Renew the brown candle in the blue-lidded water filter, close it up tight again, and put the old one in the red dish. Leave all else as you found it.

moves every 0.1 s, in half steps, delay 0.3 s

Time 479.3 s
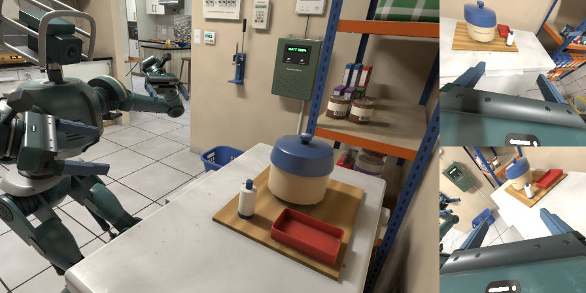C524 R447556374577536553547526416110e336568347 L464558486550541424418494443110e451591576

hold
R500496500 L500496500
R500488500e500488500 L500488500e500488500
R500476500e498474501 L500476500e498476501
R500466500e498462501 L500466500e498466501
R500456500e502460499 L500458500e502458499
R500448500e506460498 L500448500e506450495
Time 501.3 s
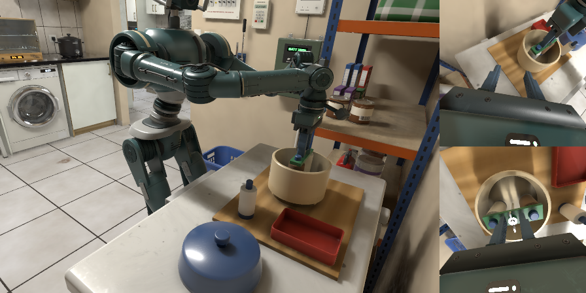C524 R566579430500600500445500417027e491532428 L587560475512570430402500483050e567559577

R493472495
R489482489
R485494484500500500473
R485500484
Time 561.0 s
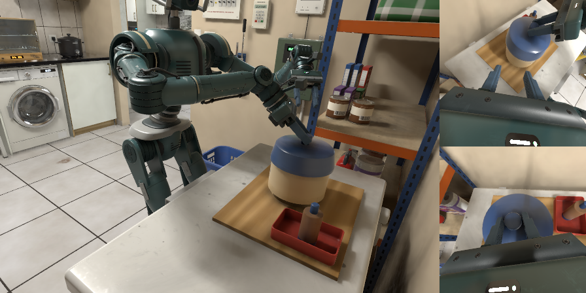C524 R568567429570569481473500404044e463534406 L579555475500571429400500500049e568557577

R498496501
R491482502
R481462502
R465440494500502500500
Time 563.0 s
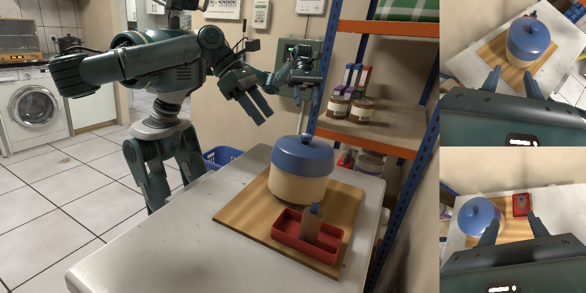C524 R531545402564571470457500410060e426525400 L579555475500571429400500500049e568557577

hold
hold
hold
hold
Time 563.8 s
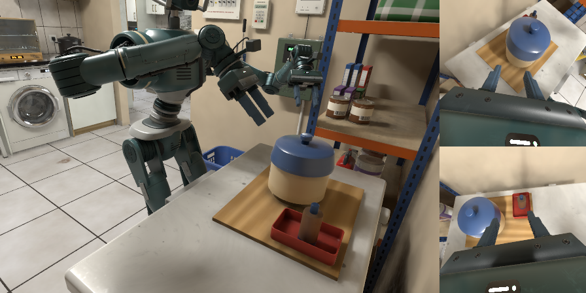C524 R532545402564571470457500410060e426525400 L579555475500571429400500500049e568557577

hold
hold
hold
hold
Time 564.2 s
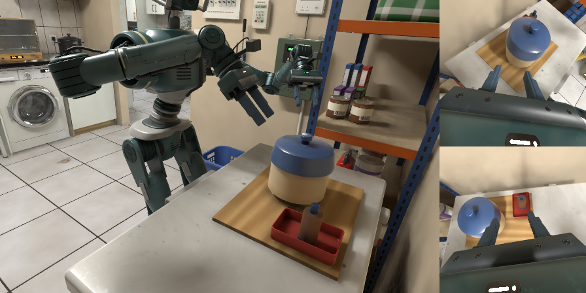C524 R532545402564571470457500410060e426525400 L579555475500571429400500500049e568557577

done
